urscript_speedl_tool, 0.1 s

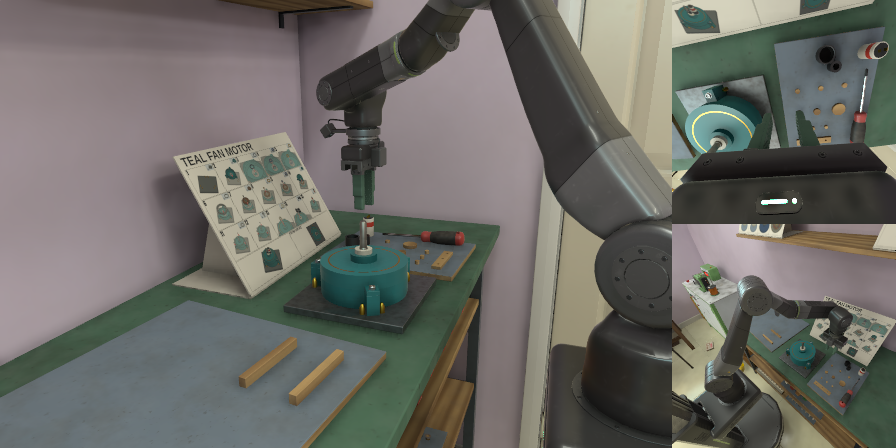R 52 256 1036, 0 100 -1, 49 0 87, 33. Base. Camera 403, -1 28 96, 100 3 0

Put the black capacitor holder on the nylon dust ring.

speedl(in_tool([0.082, 0.219, 0.112, 0.00, -0.04, -0.68]), a=5)
rq_move(178)
set_base([0.000, 0.000, 0.00])
